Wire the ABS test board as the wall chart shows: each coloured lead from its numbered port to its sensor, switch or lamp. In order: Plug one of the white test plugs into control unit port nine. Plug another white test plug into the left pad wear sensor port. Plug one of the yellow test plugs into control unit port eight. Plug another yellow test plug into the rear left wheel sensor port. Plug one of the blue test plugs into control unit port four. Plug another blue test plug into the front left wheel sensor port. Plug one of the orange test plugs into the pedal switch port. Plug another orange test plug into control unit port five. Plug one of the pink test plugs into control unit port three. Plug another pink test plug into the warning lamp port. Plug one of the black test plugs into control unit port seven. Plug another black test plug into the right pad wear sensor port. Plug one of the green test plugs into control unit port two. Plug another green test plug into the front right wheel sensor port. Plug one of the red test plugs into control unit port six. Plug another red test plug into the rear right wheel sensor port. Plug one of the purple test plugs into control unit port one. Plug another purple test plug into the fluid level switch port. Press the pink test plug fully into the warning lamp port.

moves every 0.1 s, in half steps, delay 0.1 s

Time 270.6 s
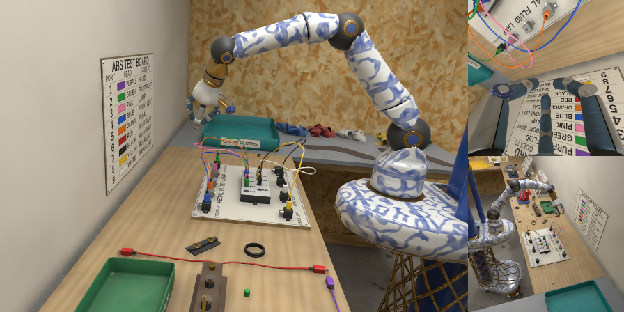C518 R474561508468587538419496441027t500478647i519511646m481511647e573487491

R481500404517430486500e499498491
R479502405521430488500
R480500407523430491500
R479502405524430493500
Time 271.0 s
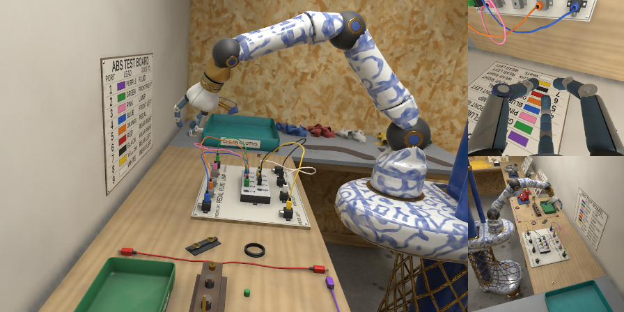C518 R469561487457584532461515409027t500478647i519511646m481511647e572487488

R481504404526430492500
R481518409530432494500
R481538411531434496500
R481558411534434496500
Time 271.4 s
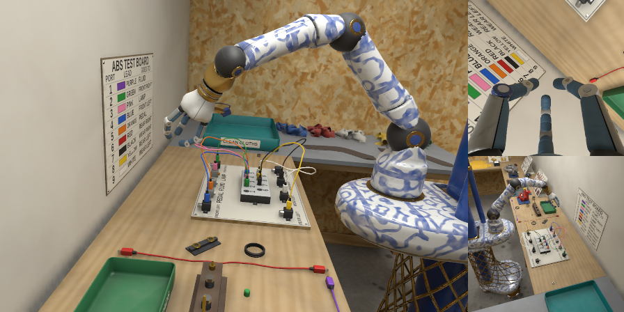C518 R465565466446580525511536408027t500478647i519511646m481511647e569490483

R481576416535434498500
R483586418539436500500
R483590418540436502500
R483592418541438503500e462552455
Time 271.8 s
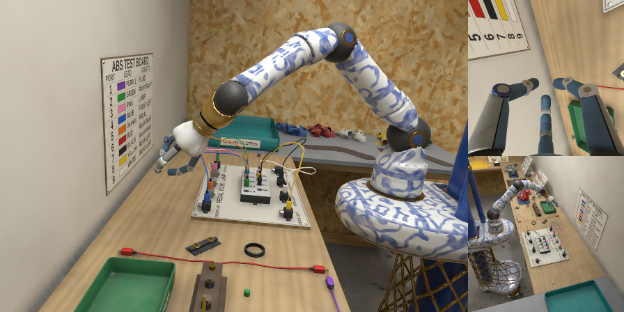C518 R461583447436575518551559438027t500478647i519511646m481511647e562498474

R482592420544440504500
R481592426541446503500
R481594440534458504500
R480588463522472504500
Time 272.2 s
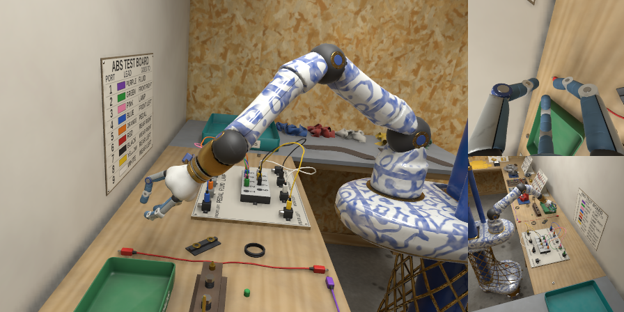C518 R457603431429569513567572482027t500478647i519511646m481511647e554513463

R481576486511486505500
R486560500
R489540505
R492524503
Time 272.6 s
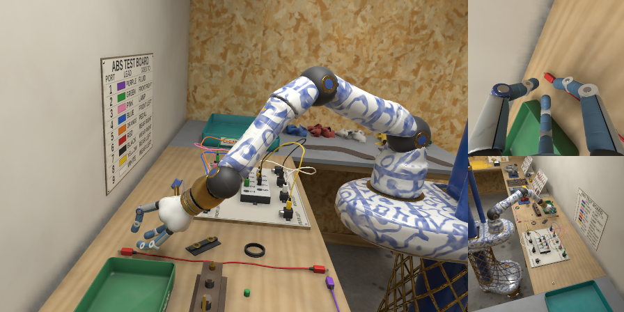C518 R453617429427567512566574490027t500478647i519511646m481511647e550523459

hold
hold
R501498502
hold
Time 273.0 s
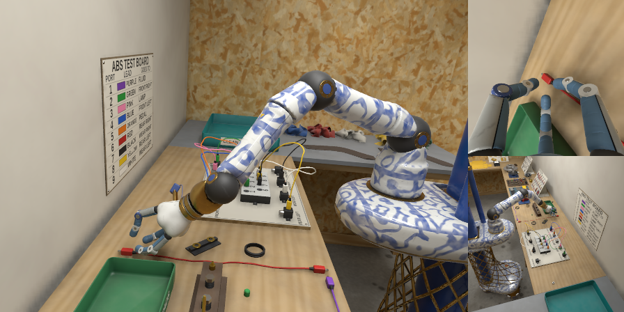C518 R453618429427567512566574489027t500478647i519511646m481511647e550524459

hold
R494506502
R487512502
R479520502
R477526501500502500500
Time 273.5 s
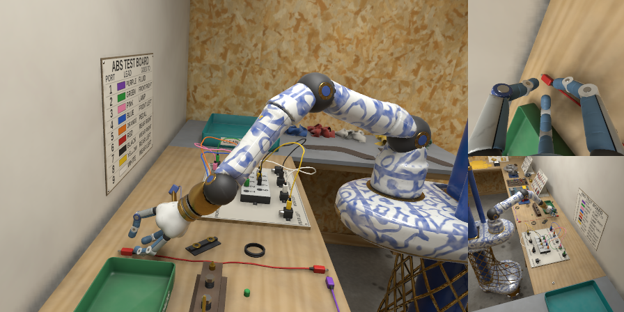C518 R451620429427567512566574489027t500478647i519511646m481511647e549528458

R474522501
R477518501
R485512503
R491508501
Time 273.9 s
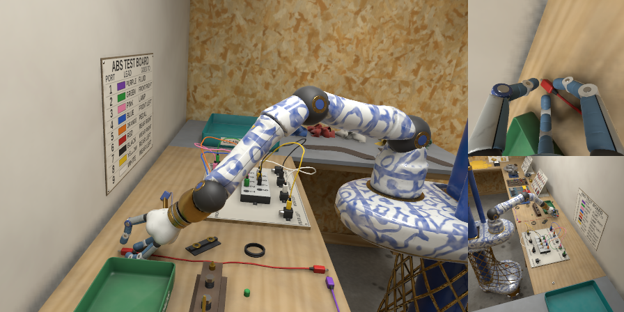C518 R446625430427567513566574489027t500478647i519511646m481510647e547535458

R496504501
Ri500500501m500501500
hold
Ri500501501
Rt500503500i498500501m502500501
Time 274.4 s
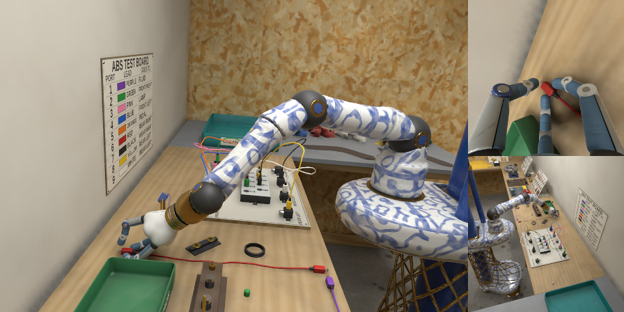C518 R445625430427567512566574489026t500478647i518509647m482509646e547536458

Rt500505500i495498500m504499501
Rt500505500m504499500
Rt500505500i495498500m505498500
Rt500505500i495498500m505498500
Rt500505500i500501500m501501500
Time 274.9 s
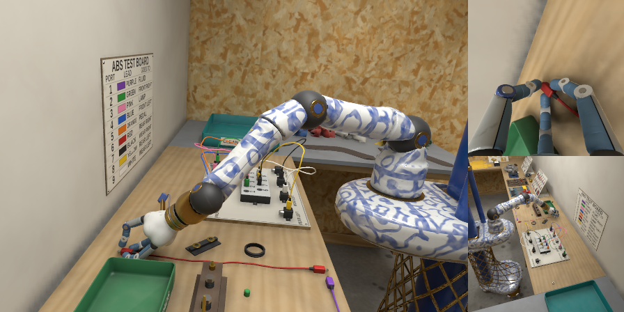C518 R445625430427567512566574489016t500485647i514507647m485507647e547536458

Ri498500499m502500499
Rt500505497i490496495m510496495
Rt500511493i480490489m520490489
Rt500518488i472485480m528485480
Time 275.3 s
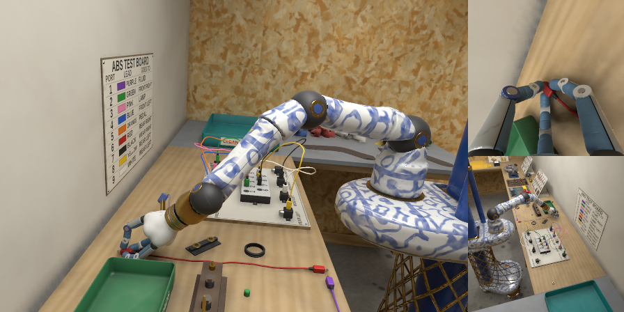C518 R445625430427567513566574489010t500490645i513506647m486506647e547536458

Rt500517489i471485478m530486478
Ri471487479
Rt500514491m530488479
hold
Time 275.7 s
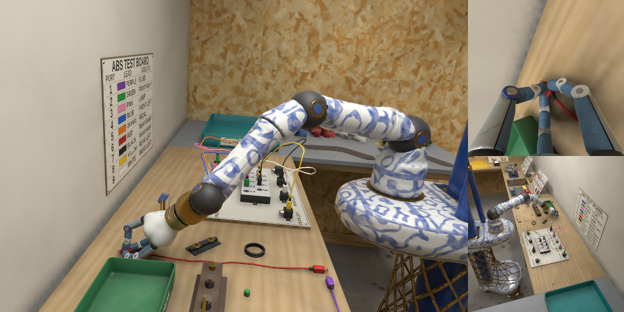C518 R445625430427567513566574489006t500493643i512504646m487504646e547536458

hold
R506476501494504492500i471488479m530489479
R511454502489510483500
R522440504482518481500
R534438504474528479500e504454541
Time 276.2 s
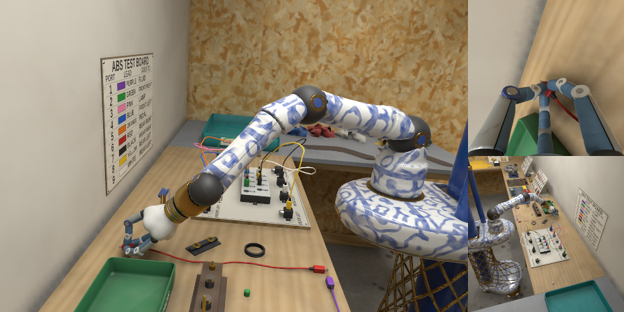C518 R447619430432573512570569481006t500493643i512504646m487504646e547530462

R547440505465542478500e505452540
R554442509463552477500
R558444511464558479500t500513492i470488478m531489478
R560448510467562479500
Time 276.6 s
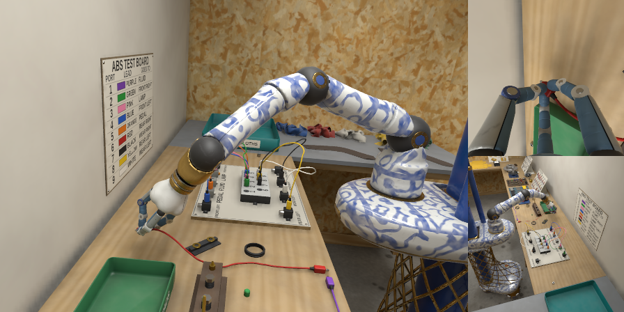C518 R457607432448585512567549443006t500493643i512504646m487504646e550518470

R560448510468564481500
R561452512470566481500
R558458518473568482500
R555468523475570488500
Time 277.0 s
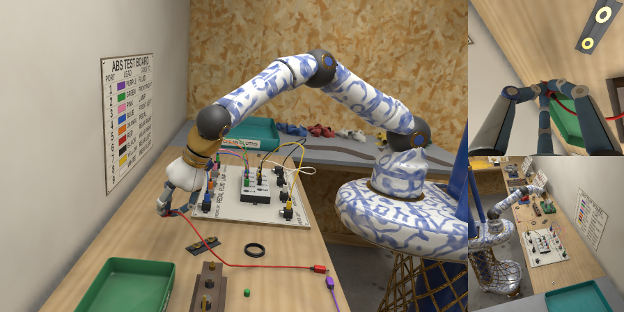C518 R471596434465593512535524410006t500493643i512504646m487504646e554509474

R551478528478572493500t500512493i469489477m532490477
R549484532481572496500e522466521
R548488535481572496500
R548490538482572498500
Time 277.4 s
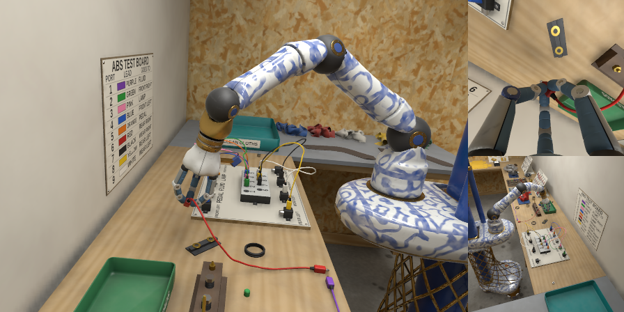C518 R482592440475596511484508402006t500493643i512504646m487504646e560500478

R545490537484574498500
R546492536486574497500t500511494
R546492536487574499500
R546490536488574501500
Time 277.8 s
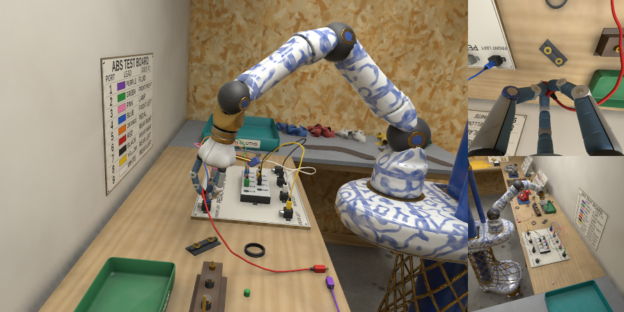C518 R492591448482598511435497424006t500493643i512504646m487504646e567492480

R545490537490572500500
R544494540490572500500i468489476m533490476
R541498547494574502500
R539502553496574505500
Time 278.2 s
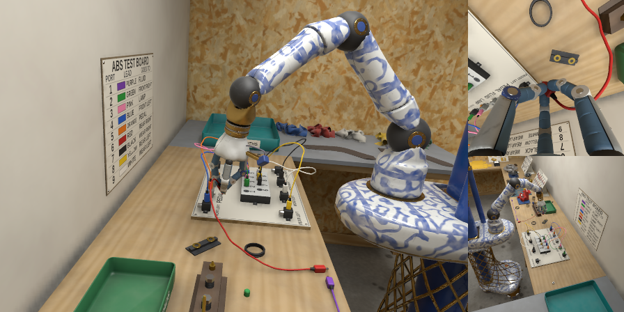C518 R502589457488599512405492470006t500493643i512504646m487504646e574486481

R535506558497572507500t500510495m532490477
R533508562500572507500
R534510564502572511500
R534510564503572512500m533490476
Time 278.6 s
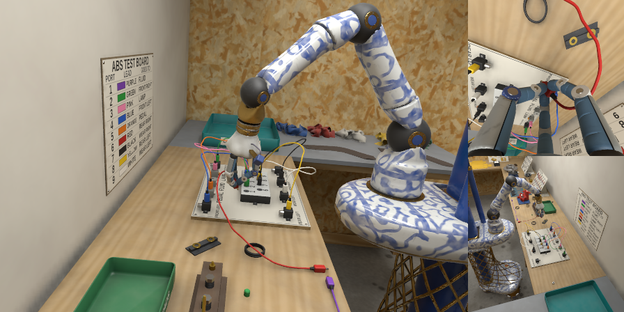C518 R510591470490598517404486525006t500493644i512505646m487504646e580481481

R532510565502572513500
R532512565502570513500
R534512571506570515500e516490502
R538514578511568519500
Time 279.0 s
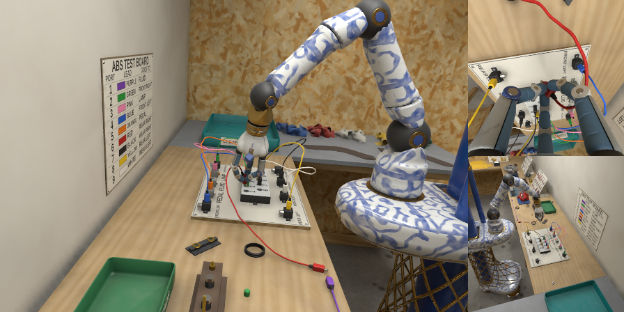C518 R517593485491597523432477570006t500493644i512505646m487504646e584479480

R541516593521562524500t500509495m533491476
R546520604532556526500t500516489i471486479m529486479
R544526601540544526500
R536530589537530523500
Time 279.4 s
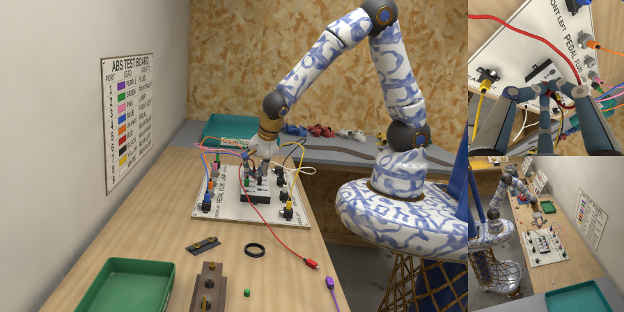C518 R526598506488589544475455585005t500494643i512504646m487504646e584479474

R523538559528518517500
R513546533517510510500
R503542512
R501530504
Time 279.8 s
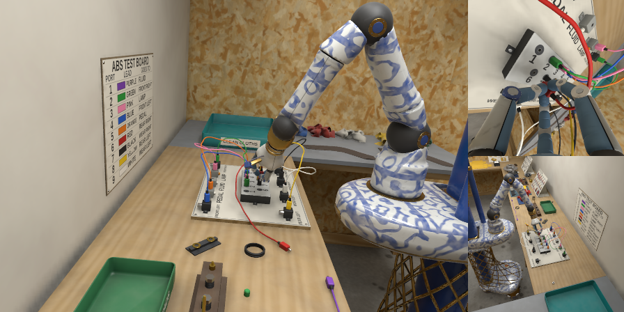C518 R531606518486579559491439579005t500494643i512504646m487504646e576486465

R500516500
hold
hold
hold
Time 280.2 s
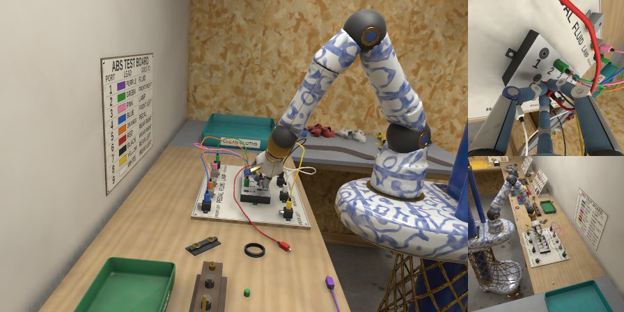C518 R531609518486579560491439579005t500494643i512504646m487504646e575488463

hold
R500500500499500498500
R500502500495500496500
R500506500
R500512500
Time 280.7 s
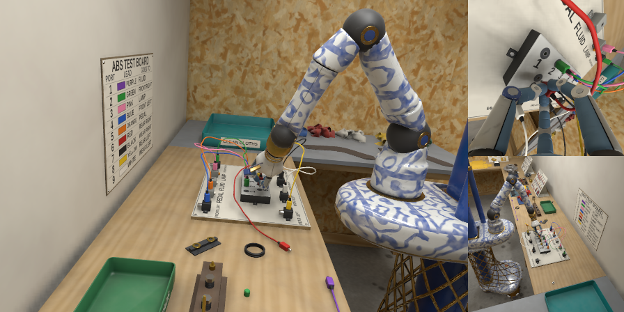C518 R531610518487581558490441580005t500494643i512504646m487504646e574488465

R500514500
R498512501
R500514500
R500520500
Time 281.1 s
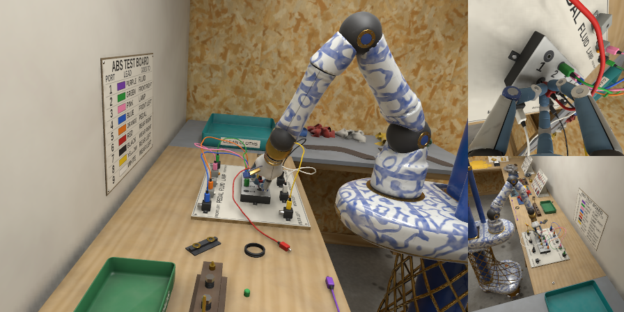C518 R531613518487580558490441580005t500495643i512505646m487504646e572490463

R498524501e483516497
R498524501e482518498
R498518501e487514495
Re491510497
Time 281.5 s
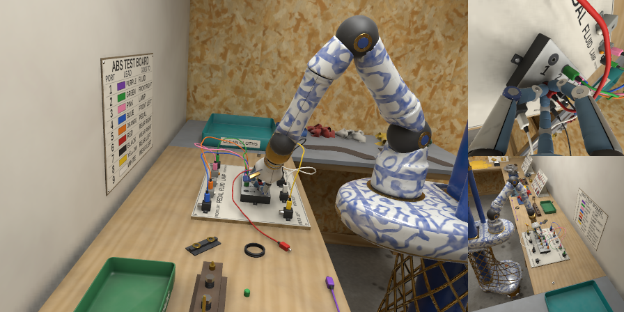C518 R531615518487580558490440580004t500496642i511506646m487506646e570492463

R499506503
R499500503
R499500503499500498500
hold
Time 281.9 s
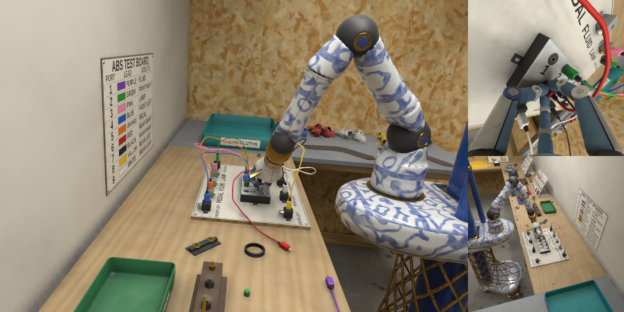C518 R531615518488580558490441580004t500496642i512505646m487505646e571491464

hold
R500500500
hold
hold
hold
R500500500
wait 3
Ri472487480m528487480
Rt500507496i486493492m515493492
Rt500499500i499500500m501500500
Ri501500500m499500500
Rt500498500i501501500m499501500
Rt500498500i501501499m499501499
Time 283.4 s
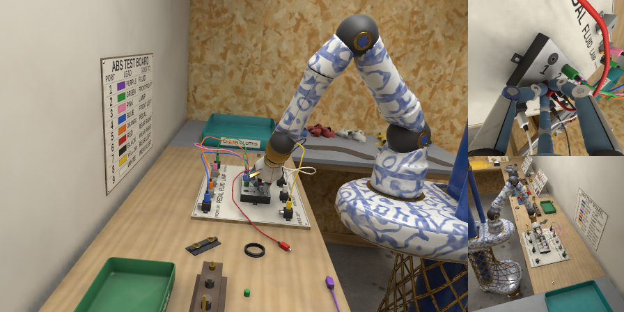C518 R531615518488581558490441580009t500493643i514506647m485506647e571491464

Rt500497500i502501499m498501499
Rt500490502i505504500m495504500
Rt500489503m496505500
Rt500491503m498503501
Rt500494502i501502500m500502500
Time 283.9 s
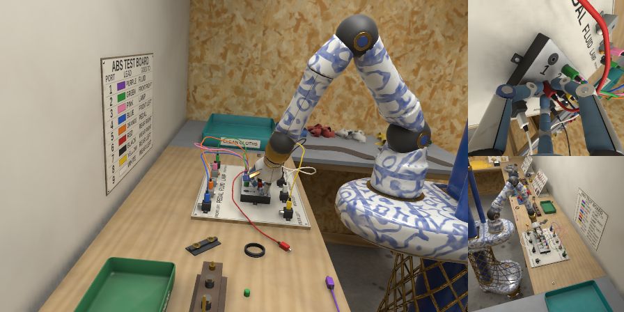C518 R531615518488581558490441580022t500485644i518509646m481510646e571491464

Rt500493503
Rt500492503
R500490493t500490504
R503472479t500489504
R506450467t500492503
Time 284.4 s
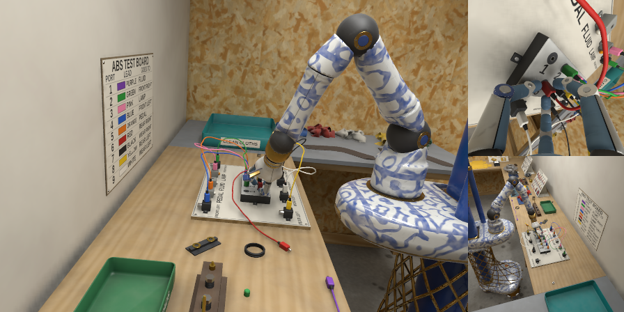C518 R531613517488581558490441580027t500478647i519511646m481511646e573489465

R510432462t500501500
R511412459496500498500t500504498
R509392460491500494500
R512406453474498486500
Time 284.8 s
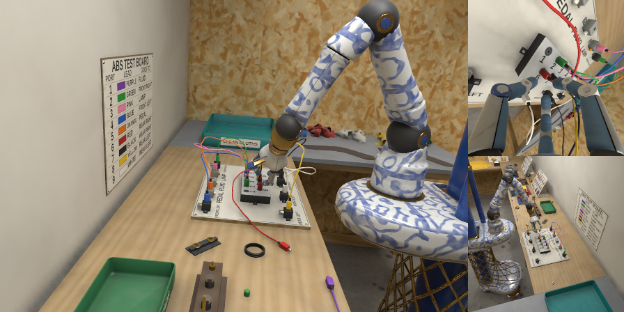C518 R533596508488582556489442581028t500477647i519511646m481511646e590476471

R512444439451496478500t500501500
R508474422434492475500
R505490415429490473500
R507496411427490475500
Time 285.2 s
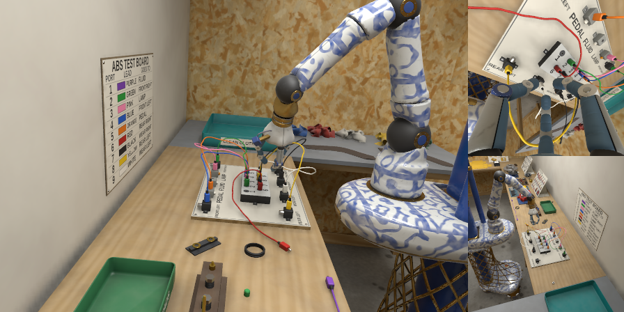C518 R536585493500597523479477595027t500479647i519511646m481511646e598472480

R506500409427490477500
R507506411426492480500
R508512415424492481500
R505538429426492483500
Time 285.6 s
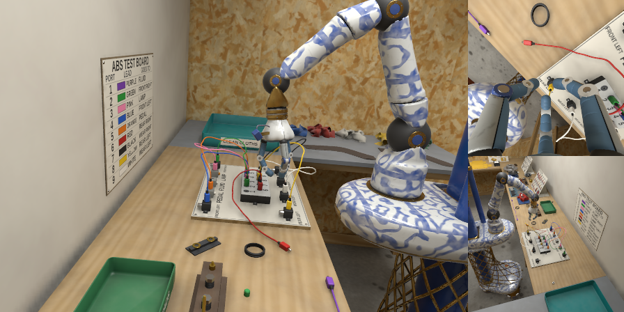C518 R538586472516595473472531591027t500479647i519511646m481511646e590476487

R501578448429492485500
R501600466443496488500
R503606479461498493500
R506594484479500497500
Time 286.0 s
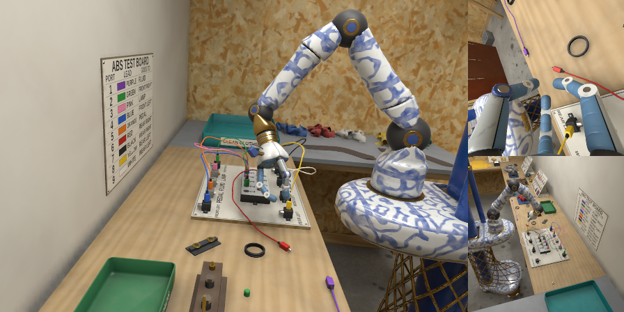C518 R539602461528572436474570567027t500479647i519511646m481511646e567493498

R507576486490502500500
R507556488
R504536492
R502520496
